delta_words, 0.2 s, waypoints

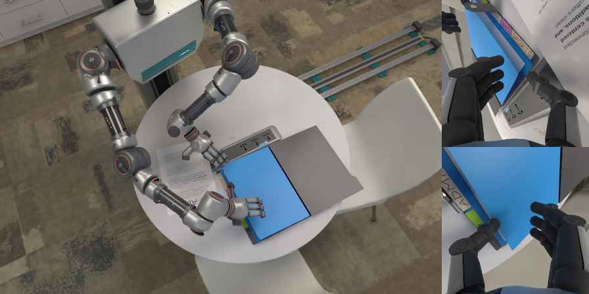R 52 1250 335, 59 80 11, 79 -60 14, 46, tips 0 -33 145, 23 31 147, 0 31 147, -23 31 147. L -78 1266 543, 60 62 -50, -48 79 39, 34, tips 0 27 145, 23 -25 147, 0 -25 147, -23 -25 147. Base. Camera 1318, -5 90 44, 100 5 0

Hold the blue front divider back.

R down 1 tipaway 0 close 1t500502500i500500499m500500499r500500499 L right 14 down 2 near 12 open 1t500500500i500500500m500500500r500500500 B500500500
